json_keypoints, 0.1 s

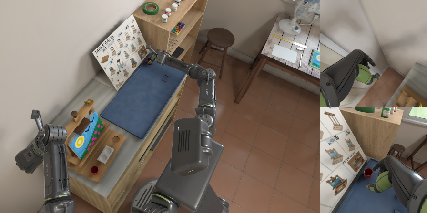R 552 -656 88, 48 3 -88, 9 -100 2, 29, tips 15 16 124, 15 77 125, 7 44 74, -10 41 66, -22 39 59. L 536 275 379, 19 -9 -98, -42 -91 -1, 15, tips 15 -26 125, 15 -68 126, 6 -44 74, -10 -41 66, -21 -39 60. Base. Camera 49 358 1276, 19 -51 -84, -87 -49 10
{"right": {"points": [494.0, -659.4, 193.3, 549.3, -631.7, 87.6, 553.8, -680.5, 88.5], "thumb": [15.0, 16.5, 124.4], "index": [15.0, 77.4, 125.3], "middle": [6.6, 43.5, 74.4], "ring": [-10.1, 40.6, 65.6], "little": [-21.8, 39.5, 59.1]}, "left": {"points": [512.6, 285.3, 496.4, 528.4, 259.0, 379.1, 543.5, 291.0, 379.2], "thumb": [15.0, -25.6, 124.5], "index": [15.0, -68.5, 125.5], "middle": [6.2, -43.6, 74.1], "ring": [-10.0, -40.6, 65.6], "little": [-21.1, -38.8, 60.0]}, "base": [0.0, 0.0, 0.000]}

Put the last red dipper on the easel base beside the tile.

{"right": {"points": [493.9, -682.4, 188.6, 552.5, -658.0, 83.9, 553.6, -706.7, 84.5], "thumb": [14.9, 16.7, 124.4], "index": [14.8, 76.8, 125.6], "middle": [6.6, 43.5, 74.5], "ring": [-10.1, 40.6, 65.7], "little": [-21.8, 39.6, 59.1]}, "left": {"points": [512.6, 285.6, 496.2, 528.5, 259.3, 378.9, 543.4, 291.2, 379.1], "thumb": [15.3, -25.7, 124.6], "index": [15.3, -68.2, 125.6], "middle": [6.1, -43.7, 74.4], "little": [-20.8, -38.7, 60.0]}, "base": [0.0, -0.1, 0.000]}
